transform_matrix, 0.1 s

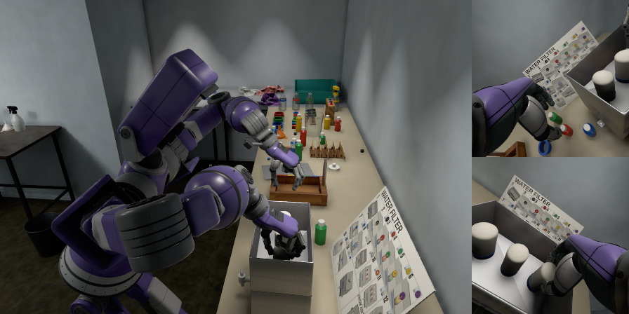R 439 -91 252, 0 1 -100, 100 2 0, 35, tips 15 22 124, 24 72 125, 6 72 125, -11 43 56. L 438 200 274, 0 1 -100, -99 17 0, 45, tips 15 -16 124, 24 -77 125, 6 -77 126, -10 -40 66. Base. Camera 460 -735 818, -17 89 -43, 98 17 -4
right matrix: -0.015 1.000 -0.002 0.439 1.000 0.015 0.008 -0.091 0.008 -0.002 -1.000 0.252; gripper: 0.035; thumb: 0.015 0.022 0.124; index: 0.024 0.072 0.125; middle: 0.006 0.072 0.125; ring: -0.011 0.043 0.056
left matrix: -0.170 -0.985 -0.002 0.438 -0.985 0.170 0.008 0.200 -0.007 0.003 -1.000 0.274; gripper: 0.045; thumb: 0.015 -0.016 0.124; index: 0.024 -0.077 0.125; middle: 0.006 -0.077 0.126; ring: -0.010 -0.040 0.066
base: 0.000 0.000 0.000

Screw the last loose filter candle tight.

right matrix: 0.462 0.887 -0.002 0.440 0.887 -0.462 0.006 -0.090 0.004 -0.005 -1.000 0.252; gripper: 0.020; thumb: 0.017 0.046 0.117; index: 0.022 0.059 0.122; middle: 0.006 0.059 0.121; ring: -0.010 0.043 0.056
left matrix: -0.170 -0.985 -0.003 0.438 -0.985 0.170 0.007 0.200 -0.006 0.004 -1.000 0.273; thumb: 0.016 -0.016 0.124
